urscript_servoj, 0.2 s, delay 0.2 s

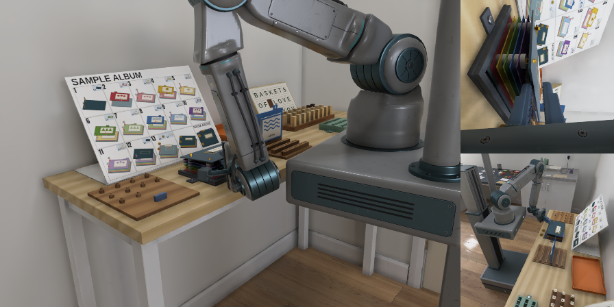R joints -58 61 1 135 -89 84 103, 395 122 61, 82 -56 -10, 12 0 99, 13. Torso joints 510. Base. Camera -169 797 338, 60 -74 -29, -78 -62 -4
servoj([-1.0050, 1.0671, 0.0141, 2.3562, -1.5576, 1.4741, 1.7911])
rq_move(225)
set_torso([0.510])
set_base([0.000, 0.000, 0.0000])

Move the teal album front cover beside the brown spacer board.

servoj([-0.9941, 1.0665, 0.0019, 2.3593, -1.5768, 1.4686, 1.7933])
set_base([0.000, 0.000, -0.0005])
